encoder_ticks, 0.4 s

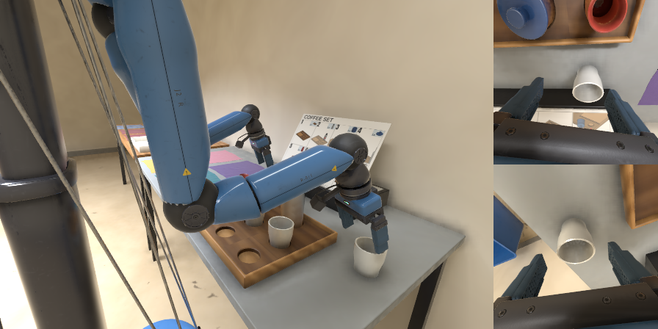R joints 15 -1 111 0 -88 0, 490 -328 914, 36 -10 -93, 26 97 0, 94. L joints -3 13 99 4 -93 -10, 580 172 941, 33 -9 -94, 24 97 -1, 94. Torso joints 746. Base. Camera -14 -579 1233, 53 80 -30, 84 -55 2
2223,2037,3311,2048,1044,2044,94,2012,2199,3173,2094,992,1936,94,746,0,0,2048

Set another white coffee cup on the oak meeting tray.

2223,2036,3312,2049,1044,2043,94,2035,2294,3021,2077,1003,1946,94,746,0,0,2048
